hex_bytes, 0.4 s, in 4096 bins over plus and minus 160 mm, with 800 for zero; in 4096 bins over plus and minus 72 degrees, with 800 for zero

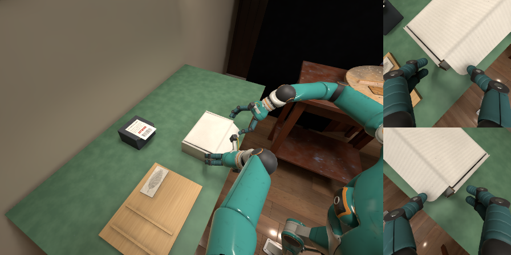R 227 575 572, -66 75 2, -27 -26 93, 76, tips 0 -48 146, 12 45 147, -12 45 147. L 117 574 378, -35 76 55, 94 25 25, 76, tips 0 48 146, 12 -45 147, -12 -45 147. Base. Camera 641, 2 73 69, 100 -2 0

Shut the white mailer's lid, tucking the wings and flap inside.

93187E6AC8FF88C84169D80081A80080080080080080080093C77369C6F788C7BA661800800800800800800800800800800800800
